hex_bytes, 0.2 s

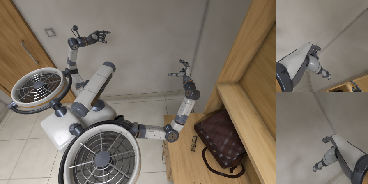R 175 660 729, -64 21 74, 69 -27 67, 96, tips 15 -12 123, 23 106 124, 6 106 125, -10 40 66, -22 39 60. L -259 532 943, 98 19 -9, -9 1 -100, 72, tips 15 12 123, 15 -106 124, 6 -44 74, -10 -40 66, -22 -39 60. Camera 1226, -7 77 64, 100 9 0

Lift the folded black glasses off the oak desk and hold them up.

7187BD835800800800000800800800800800800800800800800800800800800800710802830800800800403800800800800800800800800800800800800800800800
